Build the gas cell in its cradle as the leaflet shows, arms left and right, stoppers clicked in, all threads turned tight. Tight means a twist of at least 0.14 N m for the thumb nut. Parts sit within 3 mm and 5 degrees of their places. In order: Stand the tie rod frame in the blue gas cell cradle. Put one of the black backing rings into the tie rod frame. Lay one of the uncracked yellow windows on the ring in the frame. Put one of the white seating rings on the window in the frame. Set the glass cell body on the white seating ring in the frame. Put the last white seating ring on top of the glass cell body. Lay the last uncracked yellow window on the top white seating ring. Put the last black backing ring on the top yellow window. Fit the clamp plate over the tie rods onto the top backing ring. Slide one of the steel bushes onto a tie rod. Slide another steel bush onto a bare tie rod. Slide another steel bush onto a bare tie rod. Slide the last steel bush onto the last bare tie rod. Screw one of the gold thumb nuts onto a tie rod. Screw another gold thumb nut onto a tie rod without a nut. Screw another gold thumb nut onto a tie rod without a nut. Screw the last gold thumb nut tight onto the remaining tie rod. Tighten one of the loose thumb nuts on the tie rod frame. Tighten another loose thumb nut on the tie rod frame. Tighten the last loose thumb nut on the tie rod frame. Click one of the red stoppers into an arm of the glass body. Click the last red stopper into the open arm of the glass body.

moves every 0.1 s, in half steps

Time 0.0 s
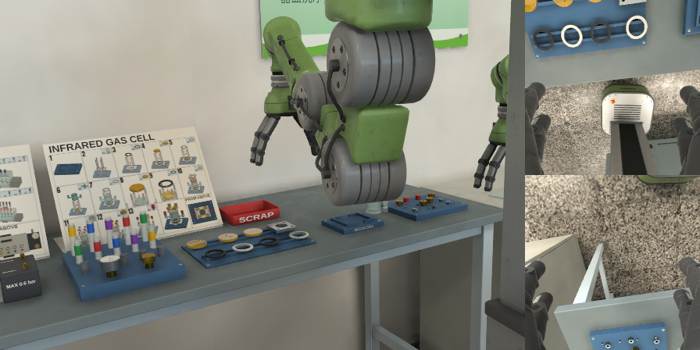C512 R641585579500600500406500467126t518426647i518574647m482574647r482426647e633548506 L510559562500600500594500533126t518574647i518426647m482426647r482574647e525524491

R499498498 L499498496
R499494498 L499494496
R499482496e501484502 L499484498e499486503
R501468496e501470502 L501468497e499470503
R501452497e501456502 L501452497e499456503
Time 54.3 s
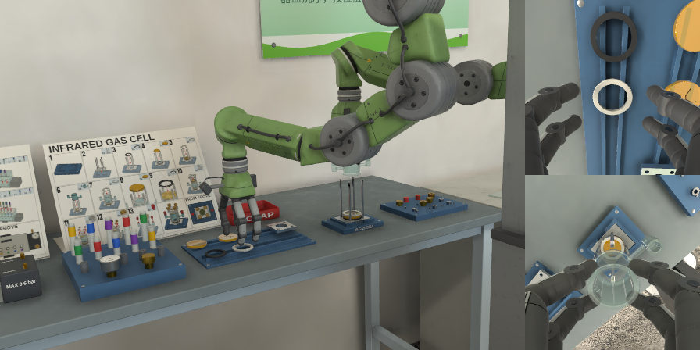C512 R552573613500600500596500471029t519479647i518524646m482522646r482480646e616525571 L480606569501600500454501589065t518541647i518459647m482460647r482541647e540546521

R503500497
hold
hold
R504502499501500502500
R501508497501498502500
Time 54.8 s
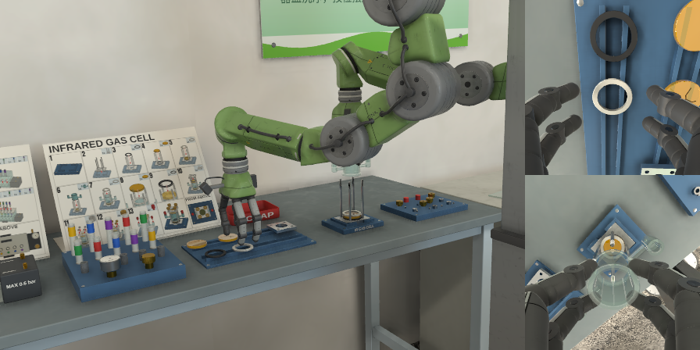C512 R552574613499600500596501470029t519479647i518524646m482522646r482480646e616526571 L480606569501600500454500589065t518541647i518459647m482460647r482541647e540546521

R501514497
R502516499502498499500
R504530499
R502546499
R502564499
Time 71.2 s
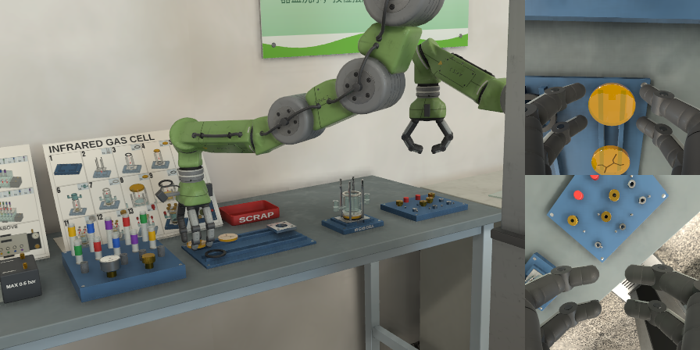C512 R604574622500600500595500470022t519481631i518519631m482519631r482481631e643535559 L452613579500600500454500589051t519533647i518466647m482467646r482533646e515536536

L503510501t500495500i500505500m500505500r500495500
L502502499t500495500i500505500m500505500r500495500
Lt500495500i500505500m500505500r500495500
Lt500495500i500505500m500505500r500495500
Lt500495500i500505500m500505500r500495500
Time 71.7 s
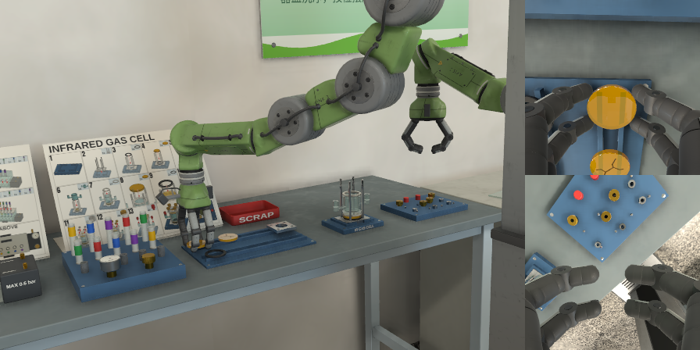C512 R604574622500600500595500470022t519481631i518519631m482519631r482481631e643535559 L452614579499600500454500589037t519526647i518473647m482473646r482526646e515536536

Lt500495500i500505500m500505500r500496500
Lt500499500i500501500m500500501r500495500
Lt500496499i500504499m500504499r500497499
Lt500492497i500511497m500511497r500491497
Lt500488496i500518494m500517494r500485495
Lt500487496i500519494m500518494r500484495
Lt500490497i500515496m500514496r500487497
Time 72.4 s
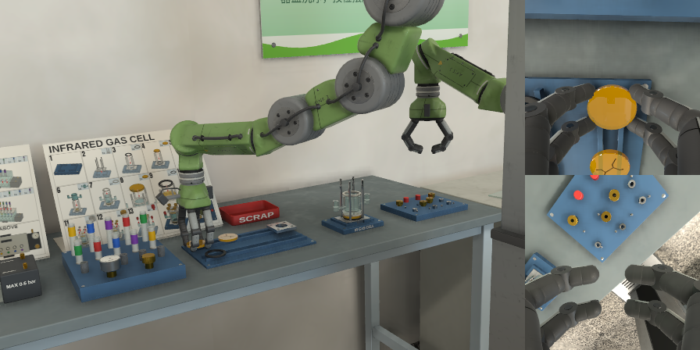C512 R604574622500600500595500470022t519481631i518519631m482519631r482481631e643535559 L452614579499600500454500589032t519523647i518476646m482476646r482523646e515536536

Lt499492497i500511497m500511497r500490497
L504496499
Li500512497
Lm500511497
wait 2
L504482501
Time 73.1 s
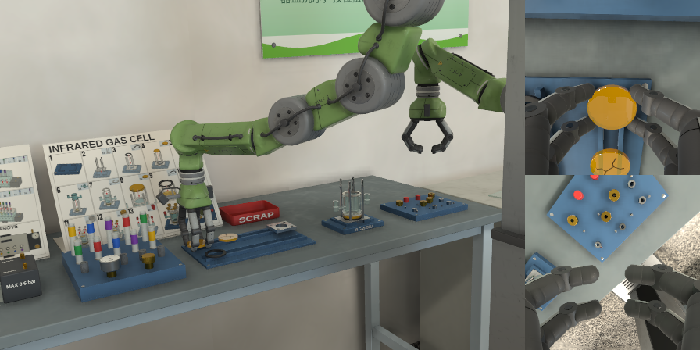C512 R604574622500600500595500470022t519481631i518519631m482519631r482481631e643535559 L452614579499600500454500589032t519524646i518475646m482476646r482523646e515537536

L511468502
L540458511500492500500
L571456522500484500500
L593456529500480500500t500490497i500513496m500513496r500488496
L602460532499478498500t500489497i500515496m500514496r500486496
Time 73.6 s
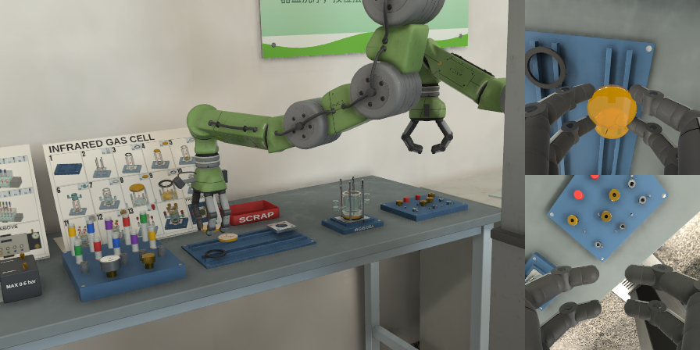C512 R604574622500600500595500470022t519481631i518519631m482519631r482481631e643535559 L464604583499600500447499585032t519523646i518475646m482476646r482523646e525539534

L605464533499476498500t500488497i500517495m500516495r500485495
L603464534499476498500
L603464534499478498500
L603462534499478498500
L602462532499476498500
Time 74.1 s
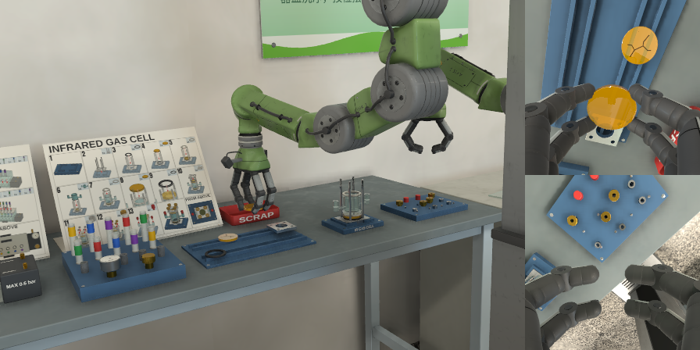C512 R605574622500600500595500470022t519481631i518519631m482519631r482481631e643535559 L490595592498600500431499572032t519523647i518475646m482476646r482523646e539541532

L602464532499476498500
L603464534499476498500
L603464534499476498500
L603462534499478498500
L605466533499478498500
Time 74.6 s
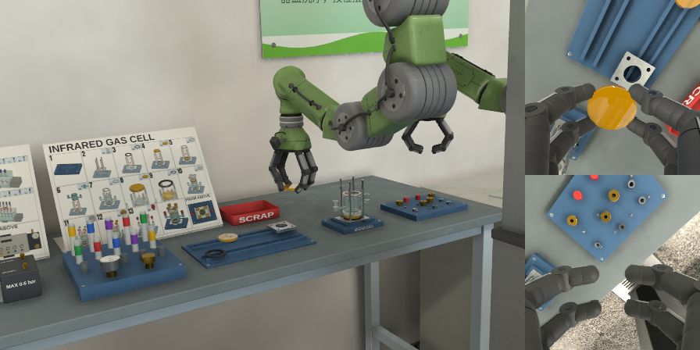C512 R605574622500600500595500470022t519481631i518519631m482519631r482481631e643535559 L516586601499600500417499556032t519523647i518475646m482476646r482523646e548541533

L605474533499476498500
L605484533499476498500
L607492534501478497500
L605496533501478497500
L590498528499480498500
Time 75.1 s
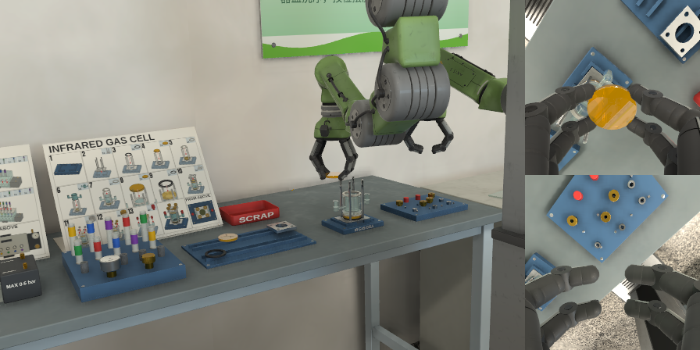C512 R605574622500600500595500470022t519481631i518519631m482519631r482481631e643535559 L543582610499600500407499538032t519523647i518475646m482476646r482523646e556541537

L573498521499484498500
L543500513
L516498503502498499500
hold
hold
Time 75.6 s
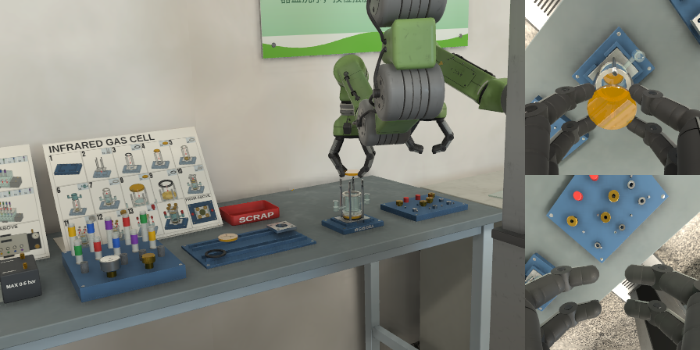C512 R605574622500600500595500470022t519481631i518519631m482519631r482481631e643535559 L553582614499600499405499531032t519523647i518475646m482476646r482523646e559541540

hold
L499500498
L499502498
L497506497501498497500
L496510495
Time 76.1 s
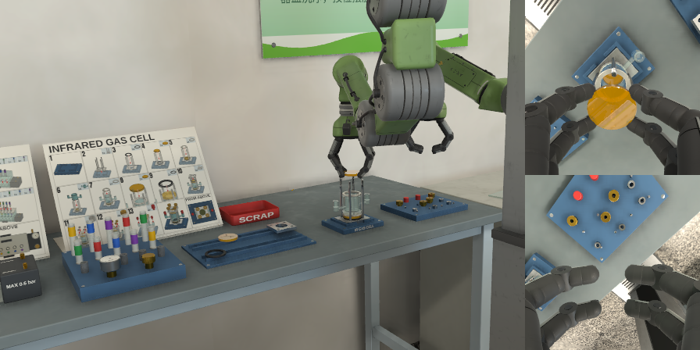C512 R605574622500600500595500470022t519481631i518519631m482519631r482481631e643535559 L553583614500600500405500531032t519523647i518475646m482476646r482523646e559541540

L496514495
L498516494
L499520496
L499530498
Re499502503 L499542498e500514494
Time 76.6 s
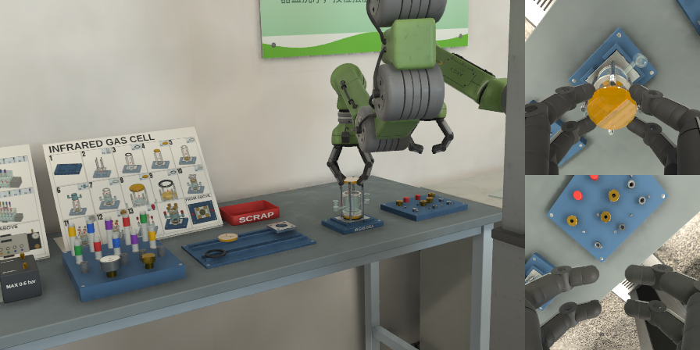C512 R605574622500600500595500470022t519481631i518519631m482519631r482481631e643535559 L552588613501600500405501530032t519523647i518475646m482476646r482523646e558544539

L499540498
L501528497
L501512497
hold
hold
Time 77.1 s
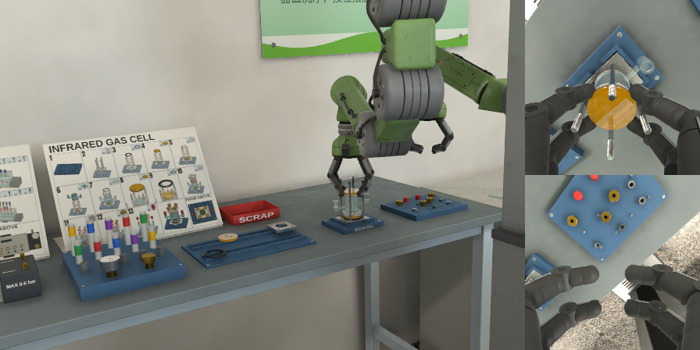C512 R605574622500600500595500470022t519481631i518519631m482519631r482481631e643535559 L552595613501600500405501530032t519523647i518475646m482476646r482523646e558547538

hold
hold
hold
L499500498
L497500499
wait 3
L499502498t500494498i500509498m500508498r500492498
Lt500501500i500501500m500501500r500499500
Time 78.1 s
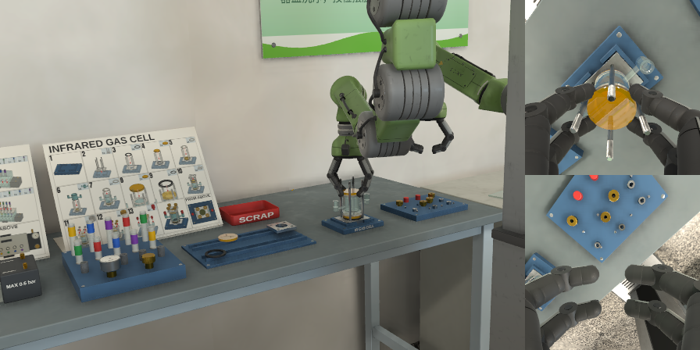C512 R605574622500600500595500470022t519481631i518519631m482519631r482481631e643535559 L552595613501600500405501530032t519523647i518475646m482476646r482523646e558547538

Li500499500m500499500r500501500
Lt500502500i500499500m500499500r500502500
L499498496t500502500i500498500m500498500r500502500
L499488496t500503500i500498500m500498500r500503500
L499462498t500509500i500491500m500491500r500509500
L499434498t499513500i500487500m500484500r500514501
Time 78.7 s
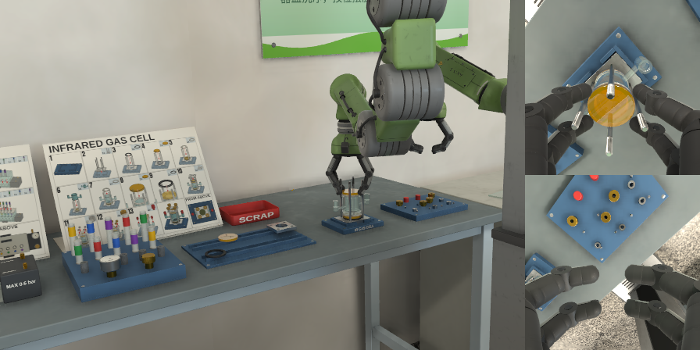C512 R605574622500600500595500470022t519481631i518519631m482519631r482481631e643535559 L552592613500600500405500530042t519528647i518471647m482471647r482528646e558546538

L490424491500502500500t499512500m500487500
L474434481500506500500m500493500r500508500
L446464466500514500500
L421494449498520501500
L406510442498522501500r500501500
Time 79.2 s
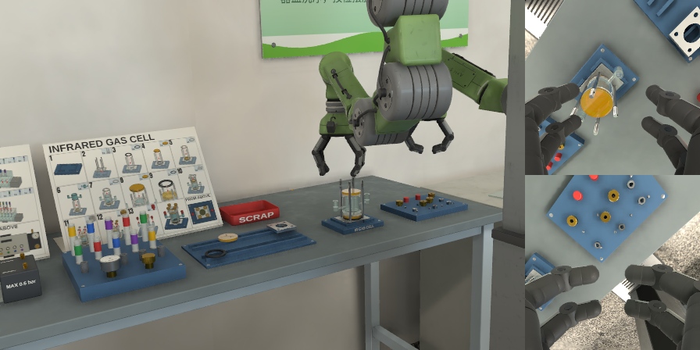C512 R605574622500600500595500470022t519481631i518519631m482519631r482481631e643535559 L542580607500600501408500539065t518540647i518460647m482459647r482540647e555540534

L403512441500522500500
L403514441500522500500
L406516442498522501500
L406518442499522503500
L408520443499520503500
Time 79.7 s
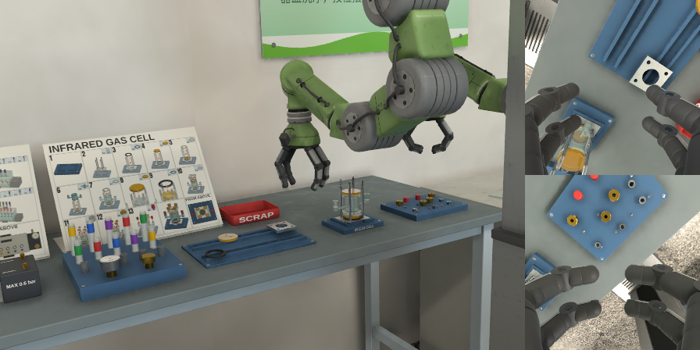C512 R605574622500600500595500470022t519481631i518519631m482519631r482481631e643535559 L517584592501600500417501556065t518540647i518459647m482459647r482540647e550541525

L406520444499522503500
L406520442499522503500
L407518441501522502500
L406518442501522502500
L406518444499522503500
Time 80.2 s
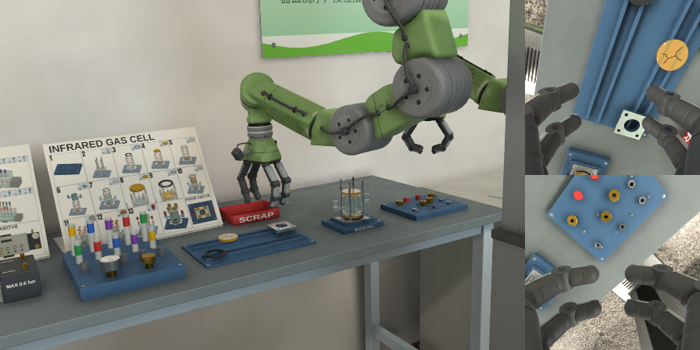C512 R605574622500600500595500470022t519481631i518519631m482519631r482481631e643535559 L492589578501600501430500571065t518540647i518459647m482459647r482540647e544541522

L408518443499522503500
L408518443501520502500
L409520445501520502500
L419532450499522503500
L436544461499522503500
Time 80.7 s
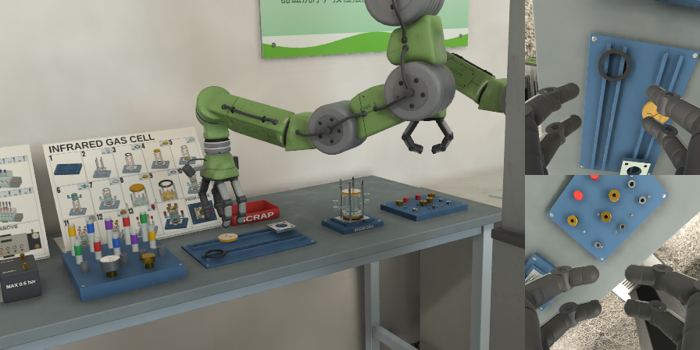C512 R605574622500600500595500470022t519481631i518519631m482519631r482481631e643535559 L469595563501600500445501583065t518540647i518459647m482459647r482540647e533540522

L464556477501518502500
L488560491501514502500
L502542499501510502500
hold
hold
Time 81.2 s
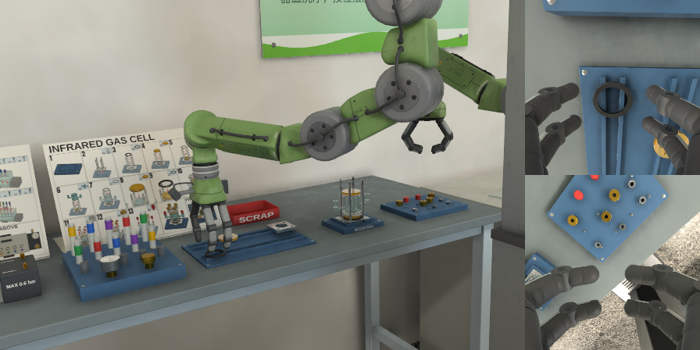C512 R604574622500600500595500470022t519481631i518519631m482519631r482481631e643535559 L464606560501600500455500589065t518540647i518459647m482459647r482540647e530543522

hold
hold
hold
hold
L504500501
hold
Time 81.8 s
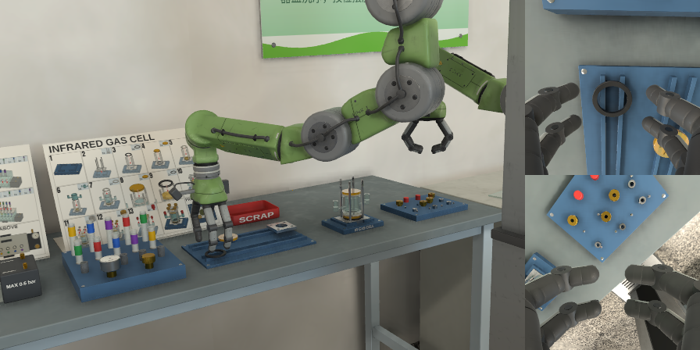C512 R604574622500600500595500470022t519481631i518519631m482519631r482481631e643535559 L464607561501600500455500589065t518540647i518459647m482459647r482540647e530543522

L504498499
hold
hold
L504512501t500495500i500505500m500505500r500495500
L509526501
L509532501t500495500i500505500m500505500r500495500
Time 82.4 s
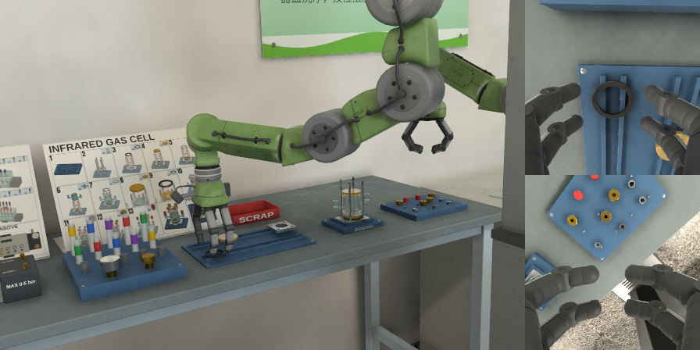C512 R605574622500600500595500470022t519481631i518519631m482519631r482481631e643535559 L465609561501600500455500589059t518537647i518462647m482462647r482537647e531544522

L505528502501498502500t500495500i500505500m500505500r500495500
L503520501t500495500i500505500m500505500r500495500
L502510499t500495500i500505500m500505500r500495500
Lt500495500i500505500m500505500r500495500
Lt500494500i500506500m500505500r500495500
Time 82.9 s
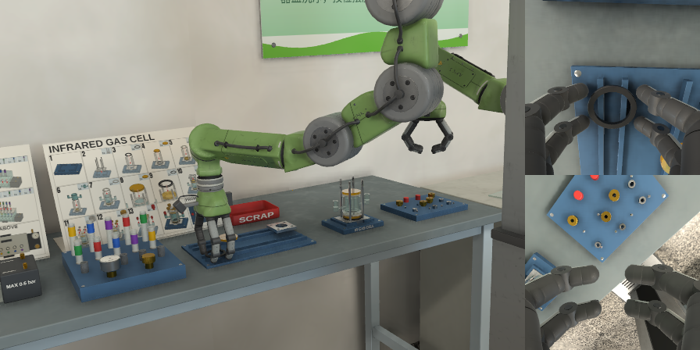C512 R604574622500600500595500470022t519481631i518519631m482519631r482481631e643535559 L465614561500600500454500589045t518530647i518469647m482469647r482531647e531545522

Lt500494500i500505500m500505500r500495500
Lt500494500i500506500m500505500r500495500
Lt500494500i500506500m500505500r500495500
Lt500499500i500506500m500501500r500495500
Lt500498499i500502499m500502499r500498499
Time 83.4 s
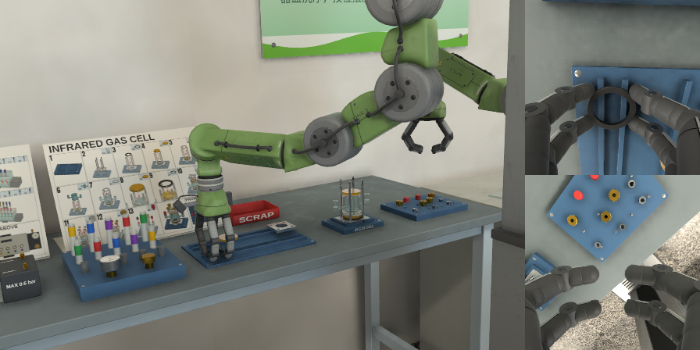C512 R605574622500600500595500470022t519481631i518519631m482519631r482481631e643535559 L465614561500600500454500589033t518524647i518474647m482473647r482525647e531545522

Lt500493498i500509498m500509498r500493498
Lt500488496i500514495m500515495r500487495
Lt500486495i500519493m500519494r500483494
L502496499i500518494
L504482499m500517495r500484495
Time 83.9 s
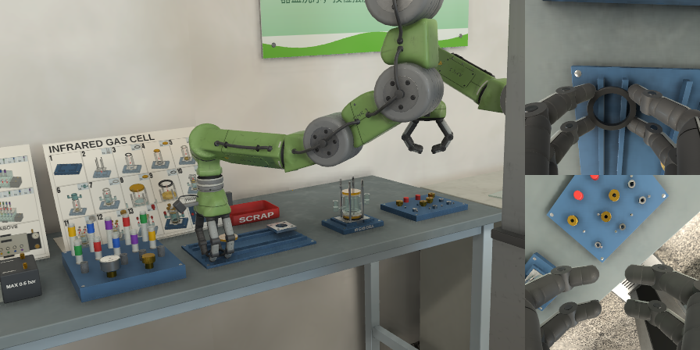C512 R604574622500600500595500470022t519481631i518519631m482519631r482481631e643535559 L465614561500600500454500589030t519522646i518476646m482475646r482523646e531545522

L504460499500498500500
L502428499500492500500
L510408503500486500500
L534416520500480500500
L566442536497478499500
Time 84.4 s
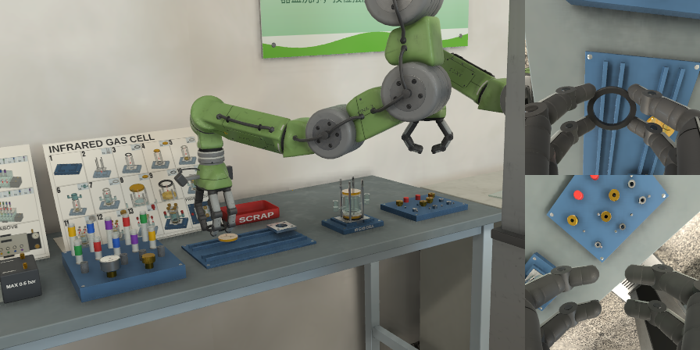C512 R604574622500600500595500470022t519481631i518519631m482519631r482481631e643535559 L468597563499600501446499584030t519522646i518476646m482475646r482523646e533541521

L587464550497476499500
L598472557499476498500
L603478559501478497500
L603478557499478498500
L603478557499476498500
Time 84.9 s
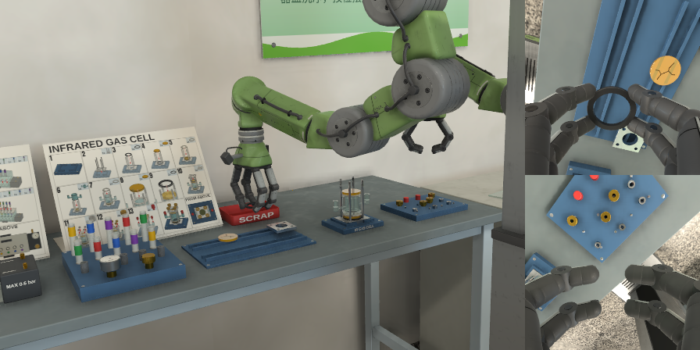C512 R605574622500600500595500470022t519481631i518519631m482519631r482481631e643535559 L492590577499600500430500571030t519522646i518476646m482475646r482523646e544542522

L603478557501476497500
L603478557501478497500
L601478558500478500500
L601478560500478500500
L601478558501476497500
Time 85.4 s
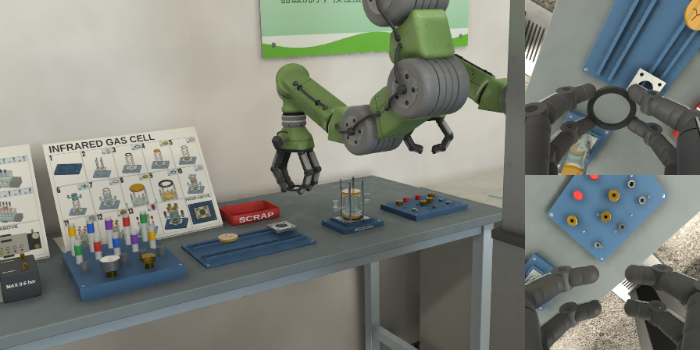C512 R605574622500600500595500470022t519481631i518519631m482519631r482481631e643535559 L517584592499600499417499556030t519522646i518476646m482475646r482523646e551542526

L603484557501476497500
L603490557501478497500
L603496557501478497500
L600498556501478497500
L587500550500480500500
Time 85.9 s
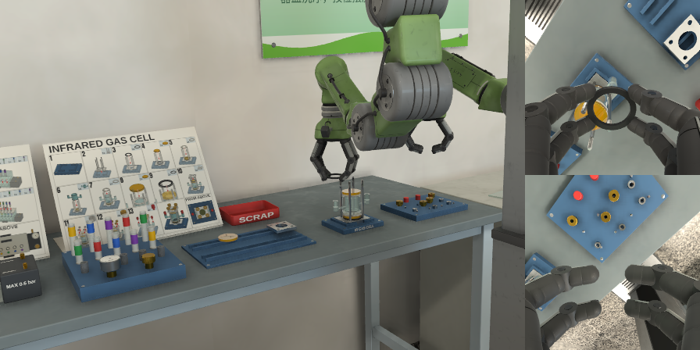C512 R605574622500600500595500470022t519481631i518519631m482519631r482481631e643535559 L543582608500600500407500537030t519522646i518476646m482475646r482523646e556542535

L569500539502484499500
L539500520
L515500505
hold
hold
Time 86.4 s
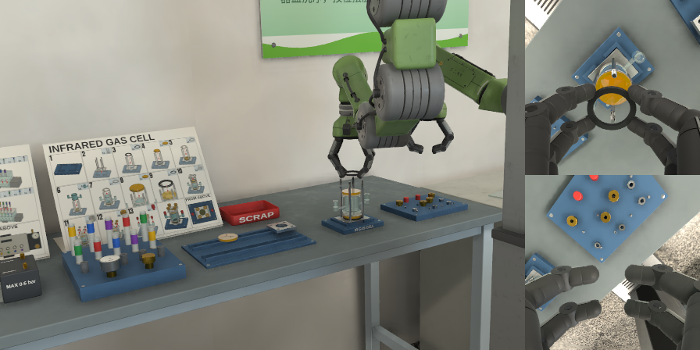C512 R605574622500600500595500470022t519481631i518519631m482519631r482481631e643535559 L553582613500600500405500531030t519522646i518476646m482475646r482523646e559542540

hold
hold
hold
L499500498
hold
L499498496
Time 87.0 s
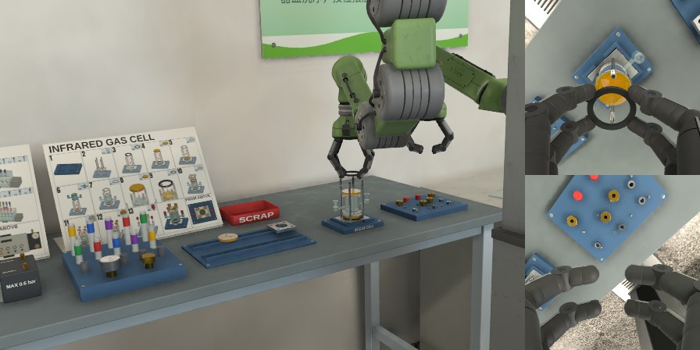C512 R605574622500600500595500470022t519481631i518519631m482519631r482481631e643535559 L552583613500600500405500531030t519522646i518476646m482475646r482523646e558543540

hold
hold
L499504496500498500500
L499510496
L499516496
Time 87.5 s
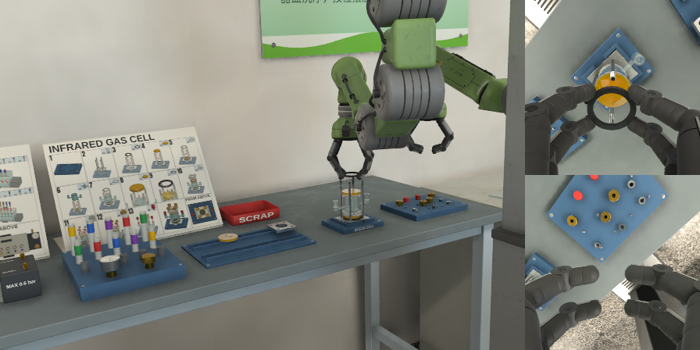C512 R605574622500600500595500470022t519481631i518519631m482519631r482481631e643535559 L552583613500600500405500530030t519522646i518476646m482475646r482523646e558543539

L499520496
L499532496t499488496i501517494m501517495r501484495
L499542498500500500500i501517494m501517495r501484495
L499536498i501517494m501517495r501484495
L499522498i501517494m501517495r501485495
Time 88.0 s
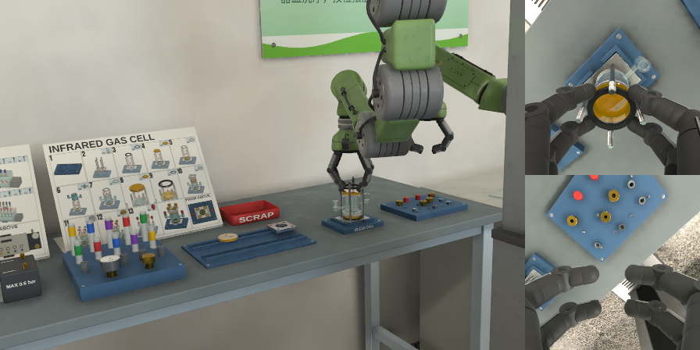C512 R605574622500600500595500470022t519481631i518519631m482519631r482481631e643535559 L552592613500600500405500530030t519522646i518476646m482475646r482523646e558547538

L501508497i501517494m501517495r501485495
L501502497i501517494m501517495r501484495
Li501517494m501517495r501484495
Li501517494m501517495r501484495
Lt500491497i501513496m501513496r501488497
L499500498t500497499i500505499m500504499r500496499
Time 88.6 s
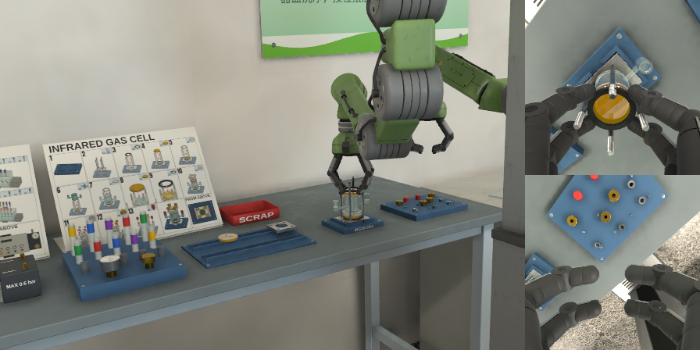C512 R605574622500600500595500470022t519481631i518519631m482519631r482481631e643535559 L552593613500600500405500530030t519522646i518476646m482475646r482523646e558548538

Lt500501500i500499500m500499500r500501500
Lt500501500i500499500m500499500r500501500
Lt500502500i500498500m500498500r500502500
L501496497t500502500i500498500m500498500r500502500
L501488497t500507500i500495500m500494500r500506500
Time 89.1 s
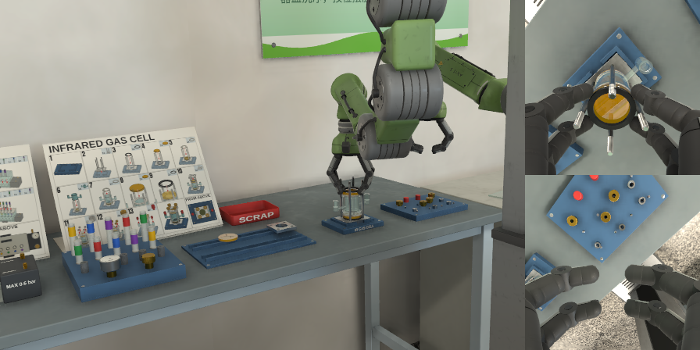C512 R605574622500600500595500470022t519481631i518519631m482519631r482481631e643535559 L552593613500600500405500530037t519526647i518473647m482472646r482527646e558548538

L501460497t500512500i500490500m500489500r500511500
L497434497500502500500t500515500i500485500m500485500r500515500
L479430495500508500500t500517500i500482500m500482500r500518500
L454444491498516501500t500514500i500485500m500485500r500515500
L424472482498528501500m500492500
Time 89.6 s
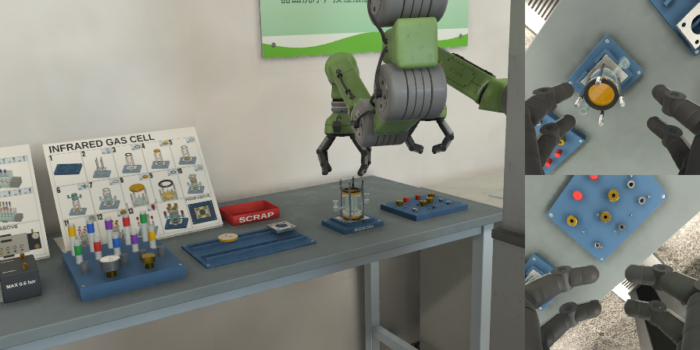C512 R605574622500600500595500470022t519481631i518519631m482519631r482481631e643535559 L546579612500600500407500538079t519548647i518452647m482451647r482548647e557541539

L402498479500538500500m500497500
L390514477500542500500
L391518479500542500500
L404540481501542502500e470498493
L419566482501544502500e476508492
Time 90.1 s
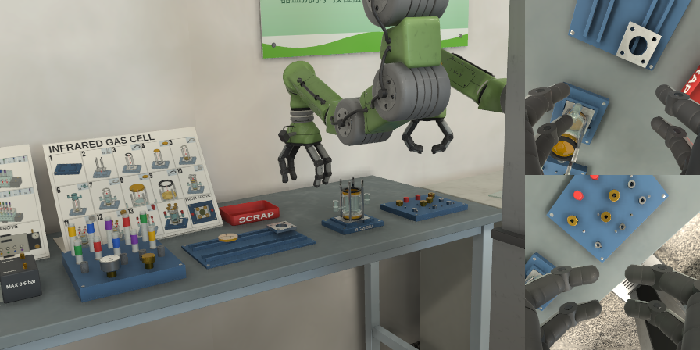C512 R605574622500600500595500470022t519481631i518519631m482519631r482481631e643535559 L520586607501600500428501569084t519550647i518450647m482450647r482550646e548539537

L431582484501544502500e479518495
L433586485501542502500
L441576489501536502500
L454562491503528501500
L475536494503516501500
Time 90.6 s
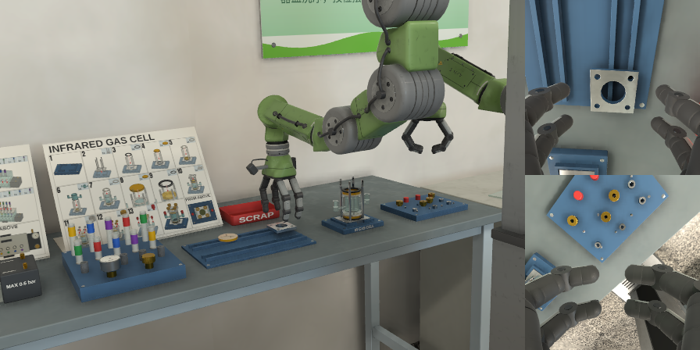C512 R605574622500600500595500470022t519481631i518519631m482519631r482481631e643535559 L504605604501600499453501588084t519550647i518450647m482450647r482550646e543543537

hold
hold
L504498499501500502500
hold
hold
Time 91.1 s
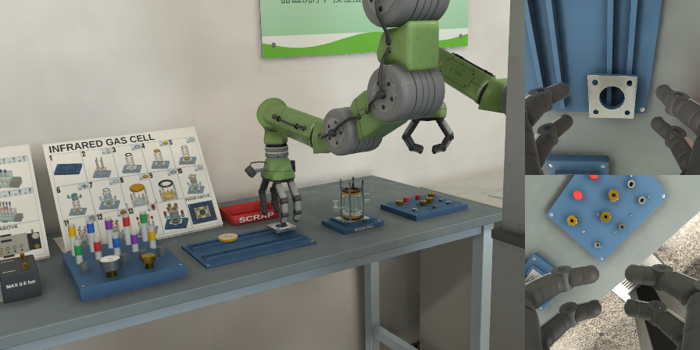C512 R605574622500600500595500470022t519481631i518519631m482519631r482481631e643535559 L504605604500600500454500589084t519550647i518450647m482450647r482550646e542544537

hold
L502500499
hold
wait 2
L504510499t500493500i500505500m500505500r500495500
L506524498503500501500
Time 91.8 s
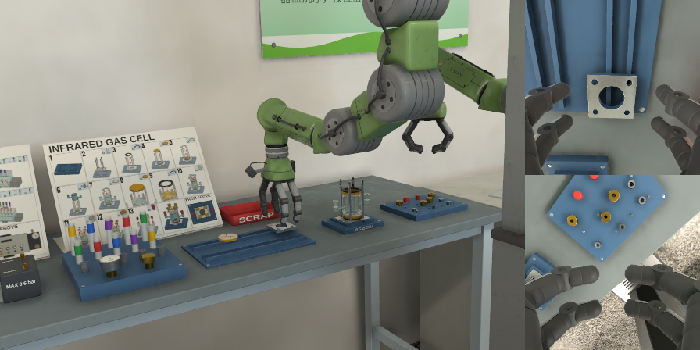C512 R605574622500600500595500470022t519481631i518519631m482519631r482481631e643535559 L504606604500600500454500589082t519549647i518451647m482451647r482549646e543544537

L506532498m500505500r500495500
L504532499t500499500i500505500m500505500r500495500
L502522499500500500500i500505500m500505500r500495500
L501512497t500499500i500505500m500505500r500495500
L501504497t500496500i500505500m500505500r500495500
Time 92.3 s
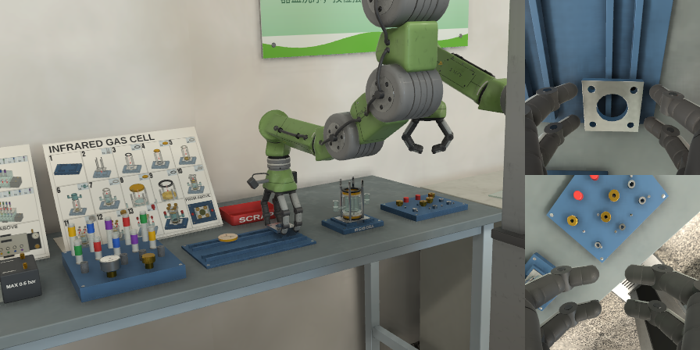C512 R605574622500600500595500470022t519481631i518519631m482519631r482481631e643535559 L505613604500600500454500589069t519543647i518458647m482458647r482542646e543546536

Lt500495500i500505500m500505500r500495500
Lt500495500i500505500m500505500r500495500
Lt500495500i500505500m500505500r500495500
Lt500495500i500505500m500505500r500495500
Lt500495500i500505500m500505500r500499500
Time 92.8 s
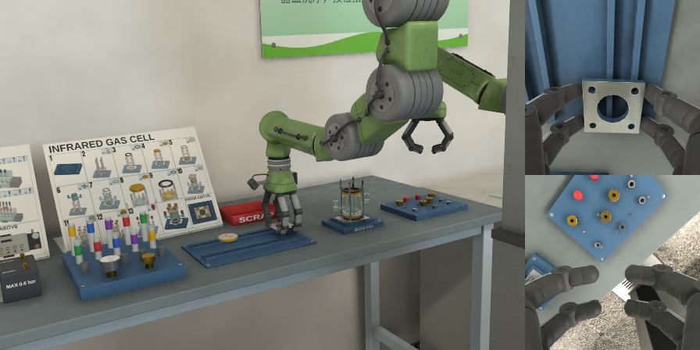C512 R605574622500600500595500470022t519481631i518519631m482519631r482481631e643535559 L505613604500600500454500589056t519536647i518465647m482464647r482536647e543546536

Lt500497499i500505499r500496499
Lt500491498i500514497m500514497r500486497
L502496499t500485496i500523494m500522494r500477494
L502482499t500483496i500525493m500525493r500475494
L506466500i500524494m500524494
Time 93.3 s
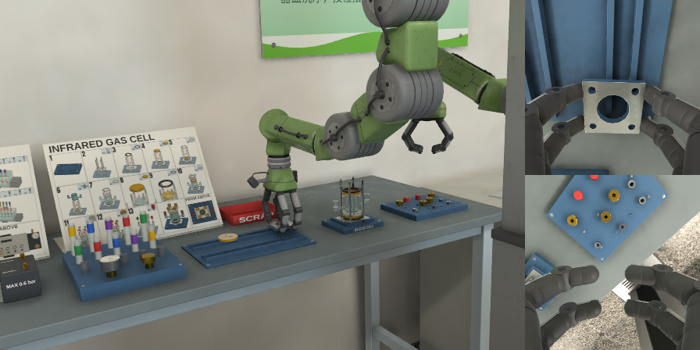C512 R605574622500600500595500470022t519481631i518519631m482519631r482481631e643535559 L505611604500600500454500589052t519535646i518466646m482466646r482535646e543546536

L524440502
L544420506
L556410510
L563410512
L568412512
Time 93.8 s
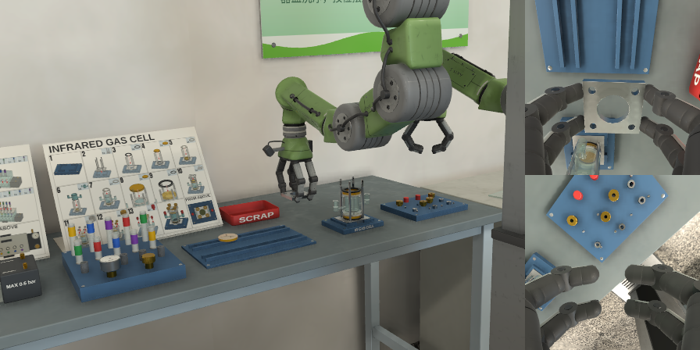C512 R605574622500600500595500470022t519481631i518519631m482519631r482481631e643535559 L517591606499600501454499589052t519535646i518466646m482466646r482534646e547542535

L572420513
L586444516
L600468518
L607484520
L607490520
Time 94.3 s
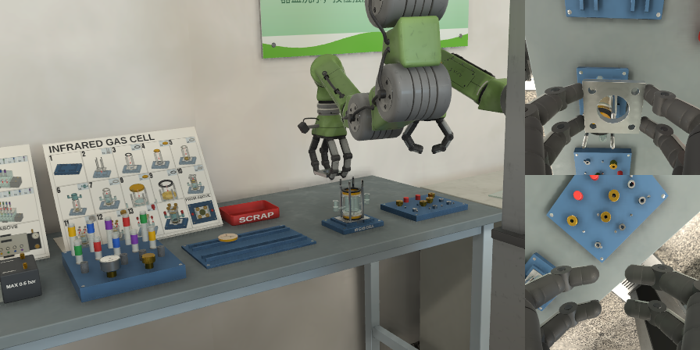C512 R605574622500600500595500470022t519481631i518519631m482519631r482481631e643535559 L541580611499600500454499589052t519535646i518466646m482466646r482534646e554537537

L595492518
L574492512
L542494506
L516498498
L501500497
